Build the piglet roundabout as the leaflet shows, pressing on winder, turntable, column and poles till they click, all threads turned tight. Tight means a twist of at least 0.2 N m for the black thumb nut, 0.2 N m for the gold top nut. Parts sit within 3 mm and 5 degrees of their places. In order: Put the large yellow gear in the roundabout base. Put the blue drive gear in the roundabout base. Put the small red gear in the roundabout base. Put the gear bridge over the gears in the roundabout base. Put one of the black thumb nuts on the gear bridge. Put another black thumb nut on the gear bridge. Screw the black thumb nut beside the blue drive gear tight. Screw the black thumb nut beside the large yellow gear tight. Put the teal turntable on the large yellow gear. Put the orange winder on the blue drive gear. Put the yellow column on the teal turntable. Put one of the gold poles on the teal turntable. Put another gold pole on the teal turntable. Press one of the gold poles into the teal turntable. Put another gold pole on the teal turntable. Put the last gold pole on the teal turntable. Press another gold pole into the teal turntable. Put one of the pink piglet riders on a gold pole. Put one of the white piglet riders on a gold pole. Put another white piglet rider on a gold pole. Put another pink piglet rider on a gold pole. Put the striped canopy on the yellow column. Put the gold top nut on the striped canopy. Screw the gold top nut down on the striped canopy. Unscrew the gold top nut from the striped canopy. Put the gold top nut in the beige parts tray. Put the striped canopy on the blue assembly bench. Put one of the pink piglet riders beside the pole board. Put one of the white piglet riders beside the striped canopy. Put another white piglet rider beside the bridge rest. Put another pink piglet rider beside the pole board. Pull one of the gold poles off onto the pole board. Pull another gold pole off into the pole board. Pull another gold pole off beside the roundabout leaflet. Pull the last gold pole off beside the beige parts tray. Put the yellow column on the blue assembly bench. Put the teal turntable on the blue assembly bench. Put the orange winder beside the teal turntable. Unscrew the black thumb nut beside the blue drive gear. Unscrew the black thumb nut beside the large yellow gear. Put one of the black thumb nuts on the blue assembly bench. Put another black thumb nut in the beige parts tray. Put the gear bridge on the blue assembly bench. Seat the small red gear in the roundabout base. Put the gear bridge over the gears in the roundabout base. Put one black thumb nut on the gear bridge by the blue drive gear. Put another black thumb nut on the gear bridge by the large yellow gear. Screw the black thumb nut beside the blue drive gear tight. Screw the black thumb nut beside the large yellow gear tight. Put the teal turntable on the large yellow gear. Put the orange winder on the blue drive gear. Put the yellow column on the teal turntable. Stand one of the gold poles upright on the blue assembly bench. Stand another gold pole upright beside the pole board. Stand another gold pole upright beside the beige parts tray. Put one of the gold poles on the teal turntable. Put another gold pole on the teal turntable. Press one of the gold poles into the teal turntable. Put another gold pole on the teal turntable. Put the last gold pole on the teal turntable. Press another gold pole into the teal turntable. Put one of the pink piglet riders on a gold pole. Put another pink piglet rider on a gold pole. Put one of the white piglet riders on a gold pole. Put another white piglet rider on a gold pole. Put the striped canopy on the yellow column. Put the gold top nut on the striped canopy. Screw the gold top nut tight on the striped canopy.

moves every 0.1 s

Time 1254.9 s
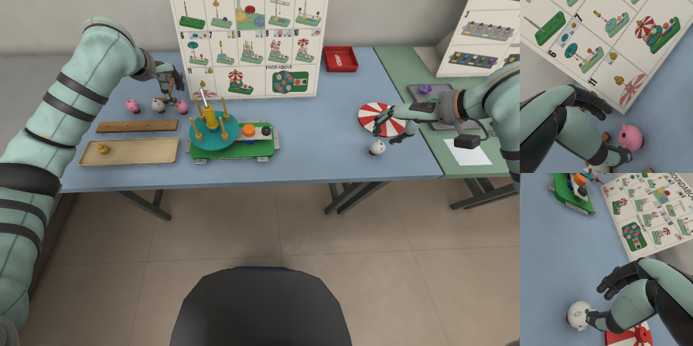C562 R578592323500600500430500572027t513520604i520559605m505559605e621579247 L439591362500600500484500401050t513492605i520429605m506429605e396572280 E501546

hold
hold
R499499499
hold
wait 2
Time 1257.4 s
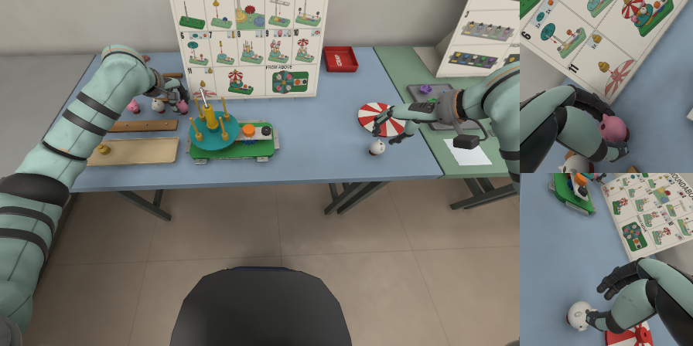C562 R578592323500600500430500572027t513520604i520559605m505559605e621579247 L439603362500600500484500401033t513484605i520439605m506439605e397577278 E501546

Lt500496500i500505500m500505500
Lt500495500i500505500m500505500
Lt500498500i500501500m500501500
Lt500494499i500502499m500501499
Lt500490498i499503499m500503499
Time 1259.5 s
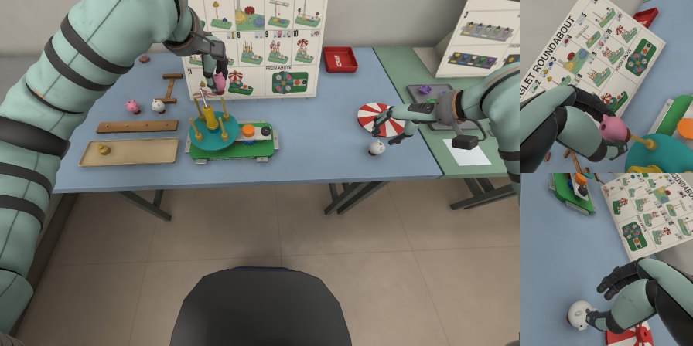C562 R578592323500600500430500572027t513520604i520559605m505559605e621580248 L477566340499600500474500403028t513482605i520442605m506442605e409556293 E501546

L500500498
hold
hold
L499498499
hold
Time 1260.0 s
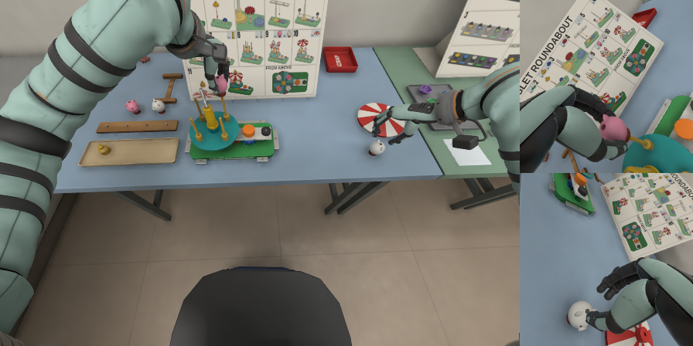C562 R578592323500600500430500572027t513520604i520559605m505559605e621580248 L477567340500600500474500403028t513482605i520442605m506442605e409556293 E501546

L498498499
hold
L498499499
hold
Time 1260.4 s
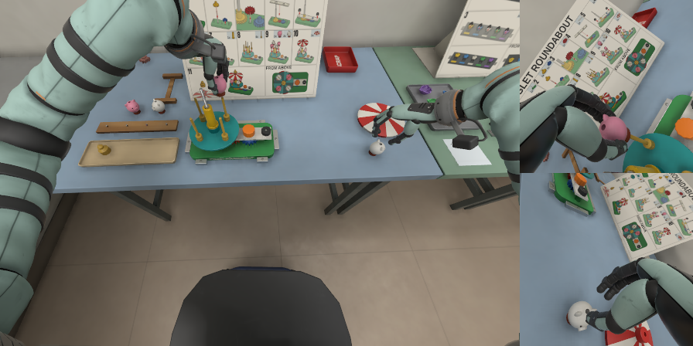C562 R578592323500600500430500572027t513520604i520559605m505559605e621580248 L477567340500600500474500403028t513482605i520442605m506442605e409556293 E501546

hold
L501501498501501500500
L502504498501502501500
L501505499
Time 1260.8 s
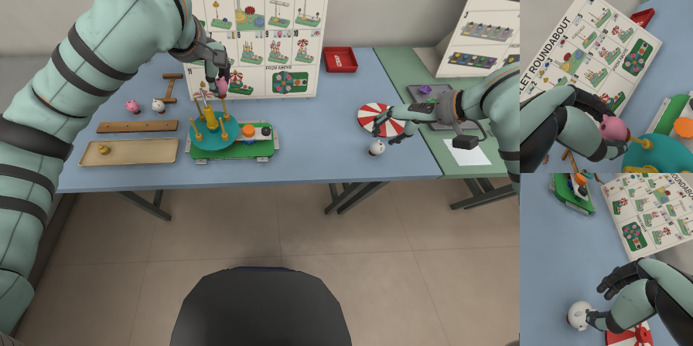C562 R578592323500600500430500572027t513520604i520559605m505559605e621580248 L478568340499600501472501404028t513482605i520442605m506442605e409557293 E501546

L499504499
L499503499
L499503499
hold
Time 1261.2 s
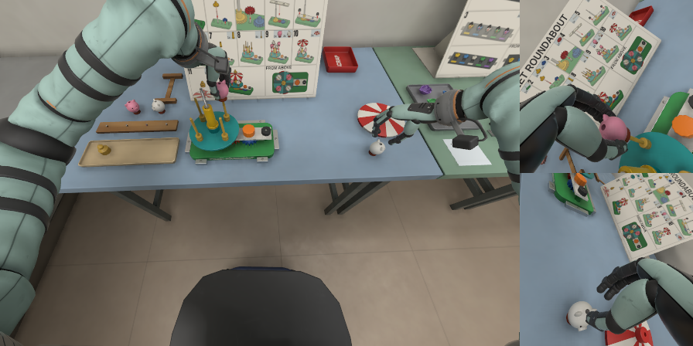C562 R578592323500600500430500572027t513520604i520559605m505559605e621580248 L477570340499600501472501404028t513482605i520442605m506442605e409559293 E501546

hold
hold
L499510498
L499522498
L499525499
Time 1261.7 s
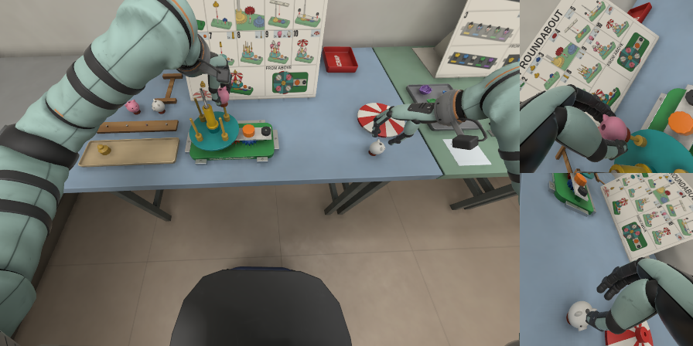C562 R578592323500600500430500572027t513520604i520559605m505559605e621580248 L477576340499600501472500404028t513482605i520442605m506442605e408563292 E501546

L500523499
L500517499e502517495
L499509499
L499503499
